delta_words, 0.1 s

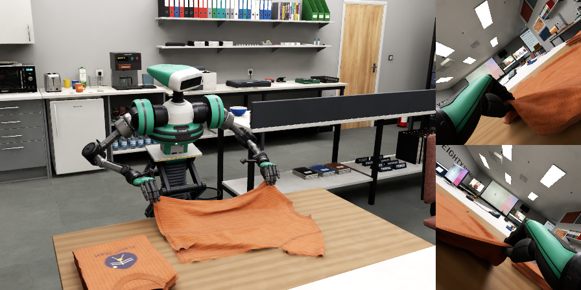R -259 702 1684, 45 71 -53, 46 -70 -55, 0, tips 15 38 125, 22 51 126, 3 51 126, -12 46 122, -27 49 109. L 256 714 1929, 13 73 -67, -13 69 72, 0, tips 16 -40 125, 22 -51 126, 5 -47 126, -12 -47 122, -28 -88 110. Base. Camera 819, 0 26 97, 100 -1 0

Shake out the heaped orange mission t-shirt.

R left 11 down 29 away 23 tipaway 2 tipleft 2t505540479i497477488m502488493l500500500 L left 12 down 29 away 24 tipaway 3 cw 1 tipleft 1t505463480i496521490m500511494r500499500l500499500 B500500500
